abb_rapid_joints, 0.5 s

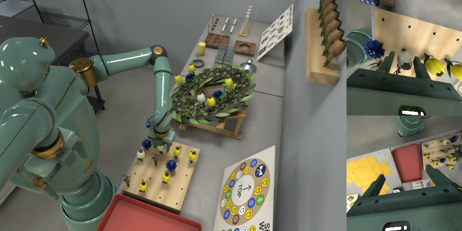R joints 132 42 -80 117 -99 136 -147, 307 -165 432, 0 0 -100, 0 100 0, 110. L joints 99 47 -117 117 106 -81 4, 389 214 63, -5 0 -100, 100 1 -5, 52. Torso joints 363. Base. Camera 662 -338 971, -24 62 -75, 94 35 -1
T_ROB_R: MoveAbsJ [132.4,42.3,-79.5,116.7,-99.1,135.6,-147.4], vmax, fine, tool0;
T_ROB_R: g_MoveTo 110.0;
T_ROB_L: MoveAbsJ [99.4,47.5,-117.1,117.2,106.5,-80.6,3.6], vmax, fine, tool0;
T_ROB_L: g_MoveTo 52.1;
Set_torso [362.7];
Set_base [0.0,0.0,0.0];

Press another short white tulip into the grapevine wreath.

T_ROB_L: MoveAbsJ [99.3,47.4,-117.2,117.3,106.3,-80.5,3.8], vmax, fine, tool0;
T_ROB_L: g_MoveTo 43.0;
